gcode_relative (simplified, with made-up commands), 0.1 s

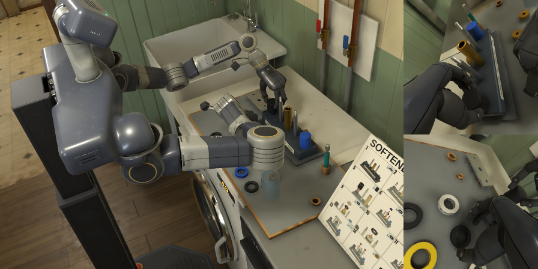R 471 78 897, 0 0 -100, 77 64 0, 51, tips 15 14 125, 24 80 125, 6 80 125, -10 40 66, -21 39 59. L 614 111 959, 0 0 -100, -35 94 0, 34, tips 16 -22 124, 24 -70 125, 6 -71 125, -10 -41 57, -21 -40 52. Base. Camera 44 -940 1839, 20 74 -64, 92 -37 -15

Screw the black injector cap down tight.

T1 G91 G1 X0.0 Y0.0 Z0.0 A0.0 B0.0 C0.0 S51.4
T2 G91 G1 X0.0 Y0.0 Z0.0 A0.0 B-0.1 C2.4 S18.9
T2 M100 (thumb) -0.8 2.4 0.5
T2 M100 (index) 0.5 -1.7 0.7
T2 M100 (ring) 0.2 -0.8 -1.0
T2 M100 (little) -0.5 -1.0 -0.7
